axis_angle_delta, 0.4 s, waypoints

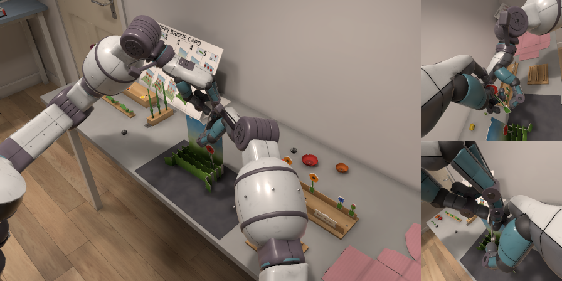R 720 177 240, -49 60 -64, 79 61 -4, 18, tips 24 32 133, 25 85 135, 9 55 92. L 720 176 320, 14 -4 -99, -75 65 -13, 0, tips 27 -75 142, 31 -90 155, 8 -54 93. Base. Camera 322 -577 922, 37 67 -64, 85 -52 -4

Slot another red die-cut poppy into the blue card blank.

right position: 0.7 -0.8 0.9; gripper: 1.8; thumb: 0.0 -0.1 0.0; index: 0.0 -0.1 0.0; middle: -0.1 0.0 0.1
left thumb: 0.0 -0.3 -0.2; index: 0.0 0.3 0.0; middle: 0.0 0.0 0.0
base: 0.0 0.0 0.0
